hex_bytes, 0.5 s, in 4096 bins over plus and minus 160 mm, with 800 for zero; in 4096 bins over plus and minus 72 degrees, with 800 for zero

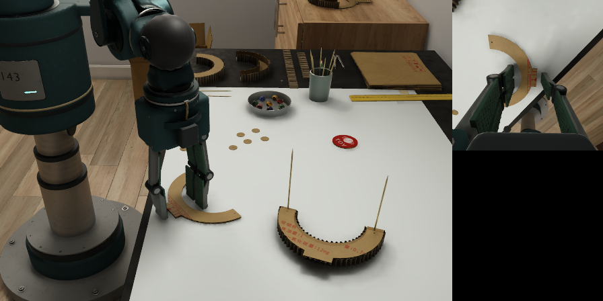R -89 566 712, 0 100 0, -82 0 -57, 63. Camera 589, 0 54 84, 100 0 0

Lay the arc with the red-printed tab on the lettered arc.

800801800800800800C14
